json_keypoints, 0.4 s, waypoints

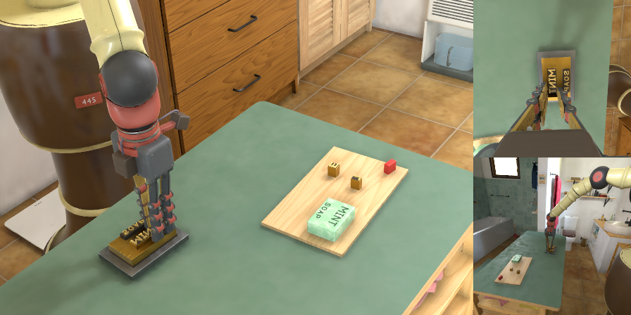R 701 29 852, -1 0 -100, -89 -45 0, 20. Camera 1577 -100 1592, -78 25 -58, 35 93 -7
{"arm": {"points": [701.7, 28.2, 972.1, 718.9, 37.6, 852.0, 682.7, 19.5, 852.2]}}

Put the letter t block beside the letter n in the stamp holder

{"arm": {"points": [701.3, 40.1, 997.0, 723.0, 51.4, 876.7, 676.3, 28.0, 877.4]}}
